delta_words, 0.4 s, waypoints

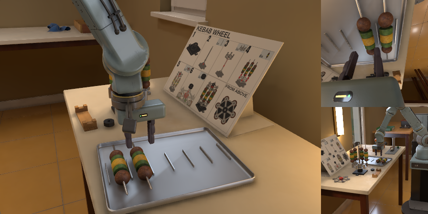R -61 311 482, 3 100 -4, -94 2 -34, 40. Base. Camera 390, 1 42 91, 100 -1 0

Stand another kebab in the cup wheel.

R right 5 down 3 near 5 tipaway 2 cw 1 tipleft 1 B500500500
